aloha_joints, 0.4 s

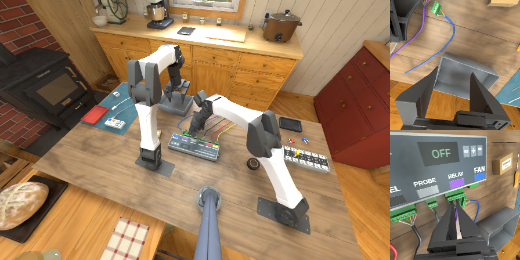R joints 56 53 54 52 68 54, 277 198 33, -13 48 -87, -8 87 49, 7. L joints -6 24 74 81 87 0, 396 326 125, 1 -5 -100, -11 99 -5, 73. Camera -92 26 635, 54 21 -81, 35 -93 0
[-0.102, 0.426, 1.291, 1.421, 1.524, 0.005, 0.97, 0.981, 0.927, 0.950, 0.907, 1.185, 0.936, 0.10]

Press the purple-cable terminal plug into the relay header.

[-0.102, 0.426, 1.291, 1.421, 1.524, 0.005, 0.97, 1.004, 0.927, 0.946, 0.862, 1.223, 0.937, 0.10]
